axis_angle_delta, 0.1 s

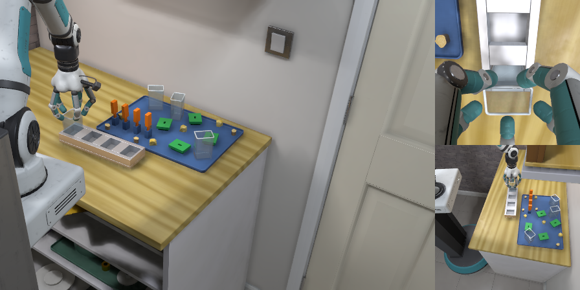R 528 191 103, 0 0 -100, -52 85 0, 55, tips 0 -31 146, 29 -10 146, 23 33 147, -21 29 147, -37 -11 147. Base. Camera -540 -638 894, 79 26 -56, 36 -93 8

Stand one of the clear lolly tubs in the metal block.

position: 0.1 -0.1 1.3; gripper: 7.0; thumb: 0.0 -1.0 0.1; index: 1.0 -0.2 0.1; middle: 0.5 0.6 0.0; ring: -0.3 0.5 0.0; little: -0.5 -0.2 0.0
base: 0.0 0.0 0.0
